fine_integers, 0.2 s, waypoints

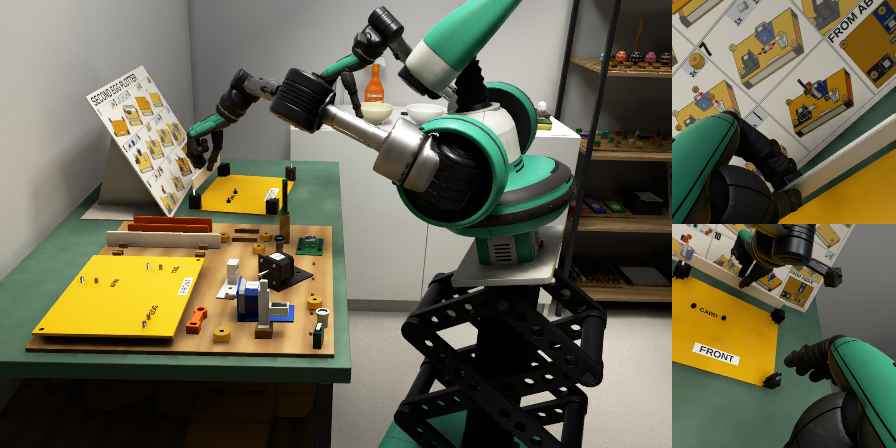R 424 -74 1062, 0 0 -100, 100 0 0, 96, tips 15 -12 123, 21 106 124, 4 106 125, -13 107 122, -28 104 102. L 707 41 919, -1 6 -100, -95 -31 0, 0, tips 15 -40 124, 24 -53 126, 7 -53 125, -10 -43 56, -22 -41 51. Base. Camera -142 1264 1378, 35 -85 -38, -92 -40 3
42435,-7366,106233,-22195,-22183,-16,9600,1494,-1203,12306,2111,10564,12424,395,10633,12532,-1255,10668,12163,-2816,10435,10223,70661,4120,91929,-25092,18232,715,0,1532,-3956,12441,2358,-5267,12570,664,-5305,12527,-1001,-4312,5553,-2182,-4145,5117,0,0,0

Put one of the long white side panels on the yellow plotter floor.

42441,-7352,106228,-22193,-22184,-14,9600,1492,-1200,12307,2113,10562,12425,393,10631,12533,-1256,10666,12164,-2816,10434,10224,70640,4118,91225,-25125,18260,836,0,1896,-6158,11538,2057,-4028,12026,530,-4362,12047,-1015,-4343,5525,-2144,-4142,5123,14,-13,-6
